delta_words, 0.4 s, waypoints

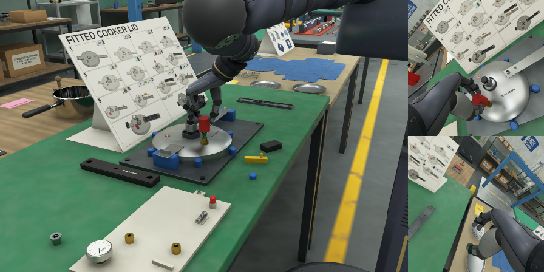R 375 145 1499, 0 100 0, -82 0 58, 40, tips 15 19 124, 24 75 125, 6 74 125, -10 40 66, -21 39 60. L -3 340 910, 0 100 -1, 92 0 -40, 22, tips 15 -27 124, 24 -63 125, 6 -65 126, -10 -43 56, -22 -42 51. Camera 457, 0 39 92, 100 1 0

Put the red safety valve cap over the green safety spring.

R right 0 open 1t500500500r500500499l500500500 L down 20 near 1 close 14t501482495i499509497m500508497r500500500l500500500
